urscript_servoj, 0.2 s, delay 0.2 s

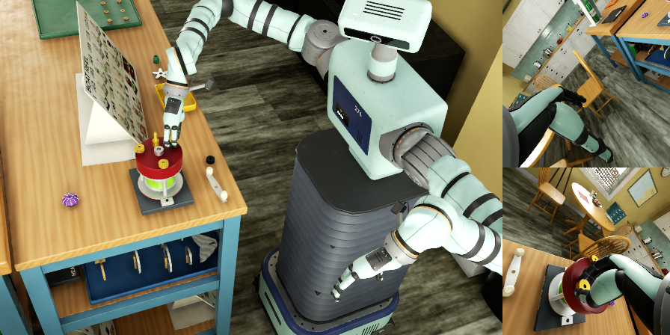R joints 92 70 -74 104 113 -60 18, 535 -144 156, -1 -1 -100, 61 80 -2, 15, tips 15 29 103, 20 56 104, 5 58 104. L joints -26 83 65 123 122 -100 53, 355 448 249, 0 0 -100, -100 0 0, 81, tips 13 10 103, 18 -89 104, 3 -90 105. Torso joints 212. Base. Camera 842 876 1188, -32 -61 -73, -92 39 8
servoj([1.6004, 1.2177, -1.2940, 1.8154, 1.9729, -1.0399, 0.3096]) # right
rq_move(208) # right
set_thumb([0.015, 0.029, 0.103]) # right
set_index([0.020, 0.056, 0.104]) # right
set_middle([0.005, 0.058, 0.104]) # right
servoj([-0.4624, 1.4567, 1.1418, 2.1413, 2.1235, -1.7426, 0.9249]) # left
rq_move(0) # left
set_thumb([0.013, 0.010, 0.103]) # left
set_index([0.018, -0.089, 0.104]) # left
set_middle([0.003, -0.090, 0.105]) # left
set_torso([0.212])
set_base([0.000, 0.000, 0.0000])

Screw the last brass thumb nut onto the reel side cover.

servoj([1.6408, 1.2397, -1.3474, 1.8796, 1.8211, -1.0072, 0.5703]) # right
rq_move(198) # right
set_thumb([0.015, 0.028, 0.103]) # right
set_index([0.020, 0.057, 0.105]) # right
set_middle([0.005, 0.059, 0.105]) # right
servoj([-0.4623, 1.4600, 1.1420, 2.1431, 2.1227, -1.7421, 0.9287]) # left
set_base([0.000, 0.000, -0.0004])
